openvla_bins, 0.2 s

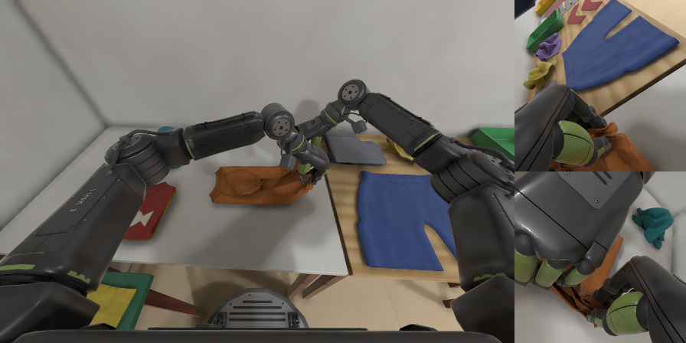R 153 -51 598, 2 66 75, -100 5 -2, 1, tips 16 37 126, 22 52 126, 4 53 126, -12 47 121, -28 49 109. L 152 30 526, 3 66 75, -100 0 4, 0, tips 15 -39 124, 21 -53 126, 3 -50 126, -12 -47 122, -28 -49 110. Base. Camera 1297, 0 -66 -75

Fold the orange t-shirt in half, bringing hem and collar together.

118 120 120 130 131 126 0 128 128 128 128 128 128 128 128 128 128 128 128 128 128 128 118 120 120 128 130 126 0 128 128 128 128 128 128 128 128 128 128 128 128 128 128 128 128 128 128
